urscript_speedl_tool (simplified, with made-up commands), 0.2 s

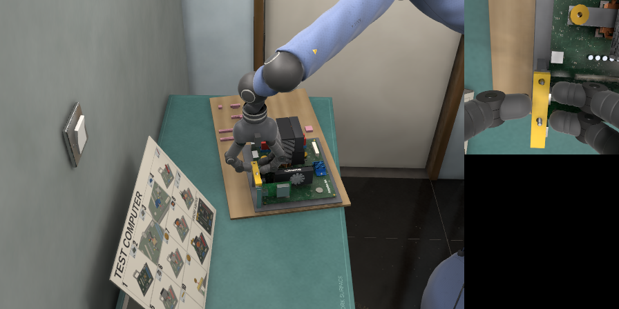R 33 1032 1093, 1 100 1, 99 -1 12, 17, tips 0 -21 159, 15 19 161, -15 19 160. Base. Camera 1939, -2 67 74, 100 3 0

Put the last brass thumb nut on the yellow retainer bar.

speedl(in_tool([-0.001, -0.001, -0.050, 0.00, 0.00, 0.00]), a=5)
rq_move(226)
set_thumb([0.000, 0.000, 0.000])
set_index([0.000, 0.000, 0.000])
set_middle([0.000, 0.000, 0.000])
set_base([0.000, 0.000, 0.00])
